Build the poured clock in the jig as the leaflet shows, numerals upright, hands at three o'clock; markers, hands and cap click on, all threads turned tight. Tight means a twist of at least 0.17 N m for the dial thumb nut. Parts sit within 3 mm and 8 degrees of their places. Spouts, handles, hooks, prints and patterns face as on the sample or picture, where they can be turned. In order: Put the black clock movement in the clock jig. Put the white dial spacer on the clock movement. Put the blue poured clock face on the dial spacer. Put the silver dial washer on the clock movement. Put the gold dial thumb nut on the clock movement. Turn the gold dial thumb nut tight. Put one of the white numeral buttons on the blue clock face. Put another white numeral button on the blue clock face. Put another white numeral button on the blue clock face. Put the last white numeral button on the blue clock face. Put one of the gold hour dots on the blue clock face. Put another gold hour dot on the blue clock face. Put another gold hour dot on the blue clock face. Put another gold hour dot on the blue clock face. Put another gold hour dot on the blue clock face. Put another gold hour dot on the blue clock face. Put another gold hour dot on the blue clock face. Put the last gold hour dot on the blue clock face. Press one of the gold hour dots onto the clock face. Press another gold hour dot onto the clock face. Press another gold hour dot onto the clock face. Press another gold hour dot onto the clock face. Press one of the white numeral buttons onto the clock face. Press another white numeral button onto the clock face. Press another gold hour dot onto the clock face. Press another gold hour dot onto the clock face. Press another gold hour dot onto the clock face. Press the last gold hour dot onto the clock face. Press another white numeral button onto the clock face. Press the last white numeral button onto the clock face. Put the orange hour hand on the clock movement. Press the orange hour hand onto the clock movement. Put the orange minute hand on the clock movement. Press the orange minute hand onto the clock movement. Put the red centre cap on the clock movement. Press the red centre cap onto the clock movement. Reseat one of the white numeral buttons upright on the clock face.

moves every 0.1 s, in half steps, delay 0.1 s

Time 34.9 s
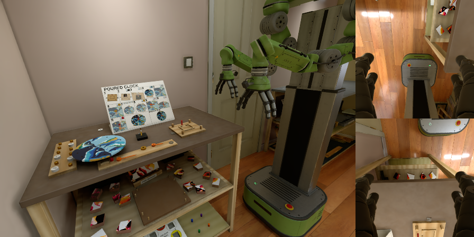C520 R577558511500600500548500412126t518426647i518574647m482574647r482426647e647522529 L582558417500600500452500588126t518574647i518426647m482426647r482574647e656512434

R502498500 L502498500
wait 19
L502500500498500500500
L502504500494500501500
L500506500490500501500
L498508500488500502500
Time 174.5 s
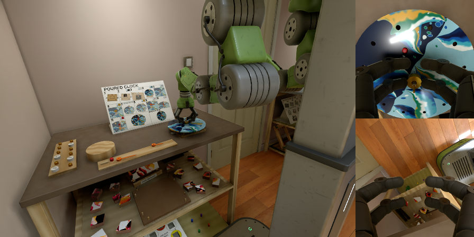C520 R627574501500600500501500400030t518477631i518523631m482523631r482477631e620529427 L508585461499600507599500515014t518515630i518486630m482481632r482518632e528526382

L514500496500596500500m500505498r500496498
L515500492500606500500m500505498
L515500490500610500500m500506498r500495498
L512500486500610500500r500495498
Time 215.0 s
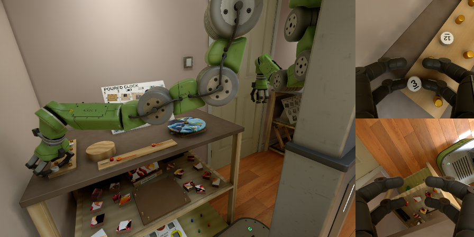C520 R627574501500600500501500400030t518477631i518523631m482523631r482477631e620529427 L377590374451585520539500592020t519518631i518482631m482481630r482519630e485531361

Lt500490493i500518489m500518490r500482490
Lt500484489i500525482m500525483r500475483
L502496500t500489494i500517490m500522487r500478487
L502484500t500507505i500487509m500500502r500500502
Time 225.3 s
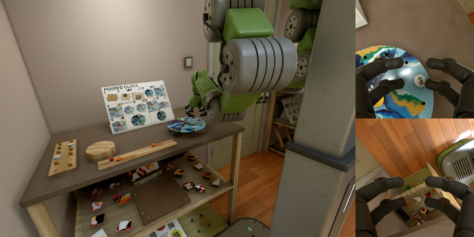C520 R627574502500600500501500400030t518477631i518523631m482523631r482477631e620530427 L522577471496585553600500507032t519524631i518476631m482476630r482524630e533536362

L395500475498472500500e498500502
L394502477500472500500
L393502476500472502500
L395502473498472502500
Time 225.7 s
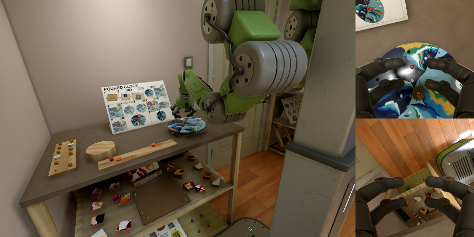C520 R627574501500600500501500400030t518477631i518523631m482523631r482477631e620530427 L500577466487585551597499526032t519524631i518476631m482476630r482524630e533537362

L397500473498472500500
L397500471498470500500
L396500469498470502500
L398502465498470502500
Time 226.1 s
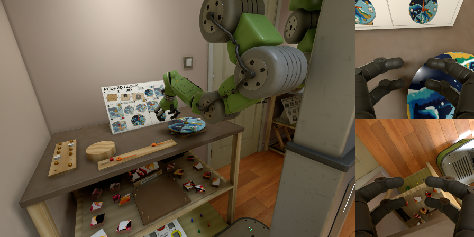C520 R627574501500600500501500400030t518477631i518523631m482523631r482477631e620530427 L477577460477586546589499545032t519524631i518476631m482476630r482524630e530536366

L399502462500468500500
L401502460500468500500
L400500456498468500500
L402500454498468500500
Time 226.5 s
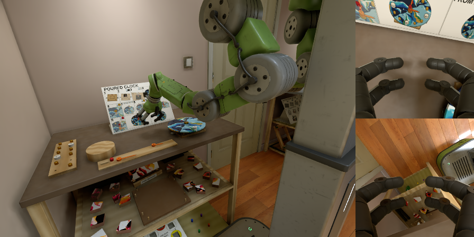C520 R627574501500600500501500400030t518477631i518523631m482523631r482477631e620530427 L458578454469586540578499562032t519524631i518476631m482476630r482524630e525536370

L404502454498468500500
L404502452498468500500
L404500450498466500500
L405500447498466500500
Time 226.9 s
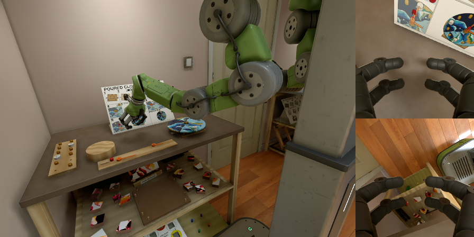C520 R627574501500600500501500400030t518477631i518523631m482523631r482477631e620530427 L433578442461587530559499580032t519524631i518476631m482476630r482524630e516534374

L407500445498468498500
L409502445500468498500
L409502443498468500500
L410502441498470500500
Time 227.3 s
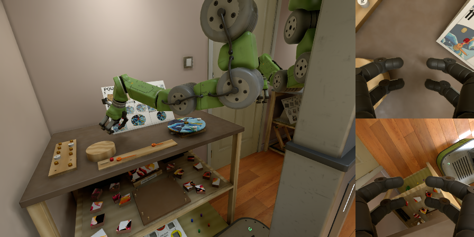C520 R627574501500600500501500400030t518477631i518523631m482523631r482477631e620530427 L413579430457588519538499592032t519524631i518476631m482476630r482524630e505532378

L412500438500472500500
L414500436500472500500
L415500434498474498500
L415500434498476498500
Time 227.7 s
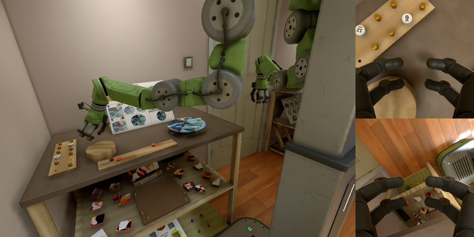C520 R627574501500600500501500400030t518477631i518523631m482523631r482477631e620530427 L393580417455589508517499599032t519524631i518476631m482476630r482524630e492527379

L417500432500476500500
L419502431500476500500
L423500435500476500500
L430500440500478500500
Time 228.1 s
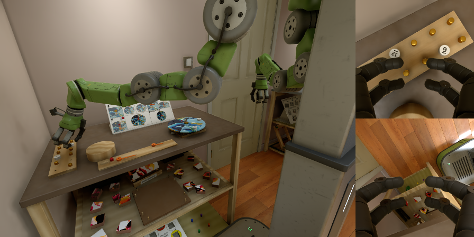C520 R627574501500600500501500400030t518477631i518523631m482523631r482477631e620530427 L375581401456590500499500600032t519524631i518476631m482476630r482524630e476520378

L454508460500486500500
L479514483500494502500
L495510495
hold
